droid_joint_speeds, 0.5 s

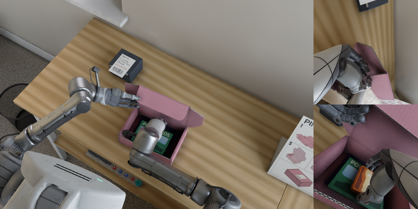R joints 40 20 -74 107 5 -88 88, 532 48 44, 1 7 -100, 100 1 1, 69, tips 11 7 133, 25 92 135, 6 93 134, -12 93 132. L joints 11 35 -17 122 60 -62 132, 586 141 185, 29 -96 0, -37 -11 92, 13, tips 16 -33 132, 23 -61 131, 6 -63 132, -11 -73 131. Torso joints 755. Base. Camera 1 -203 1323, 46 20 -87, 45 -89 3

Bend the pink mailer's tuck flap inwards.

[0.00, 0.00, 0.00, 0.00, 0.00, 0.00, 0.00, 0.48, 0.000, 0.000, 0.000, 0.000, 0.000, 0.000, 0.000, 0.000, 0.000, 0.000, 0.000, 0.000, 0.00, 0.00, 0.00, 0.00, 0.00, 0.00, 0.00, 1.00, 0.003, 0.018, 0.009, 0.001, 0.013, 0.005, -0.001, 0.024, 0.005, 0.000, 0.029, 0.000, 0.000, 0.000, 0.000, 0.000]
